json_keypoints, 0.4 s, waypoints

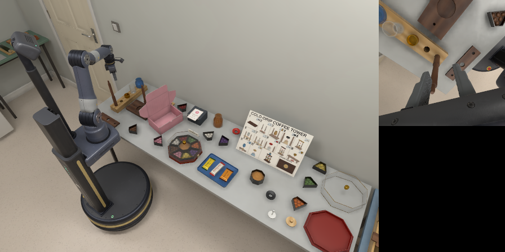R 444 186 342, 1 -1 -100, -58 -82 0, 38. Base. Camera -489 -1210 1476, 54 42 -73, 58 -81 -4
{"arm": {"points": [443.5, 187.1, 461.9, 461.2, 209.9, 341.8, 427.4, 162.4, 342.0]}, "base": [0.0, 0.0, 0.000]}

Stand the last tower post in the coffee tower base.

{"arm": {"points": [425.6, 240.5, 461.8, 429.6, 269.1, 341.7, 422.6, 210.6, 342.0]}, "base": [-0.3, -0.3, 0.000]}
